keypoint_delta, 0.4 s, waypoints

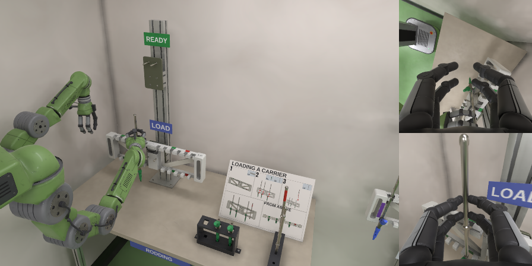R -317 686 1303, -17 2 99, 99 0 17, 5, tips 18 -10 147, 18 11 146, -18 11 146, -18 -11 146. L -548 648 1275, 0 100 0, 4 0 100, 27, tips 18 22 147, 18 -21 147, -18 -21 147, -18 21 147. Base. Camera 1056, 1 46 89, 100 -2 0

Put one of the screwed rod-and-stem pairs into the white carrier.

R506499513505503502495503500t500513494i500480489m500481490r500517492 L500500500501500496501500505i500500499m500499499r500500500 B500500500
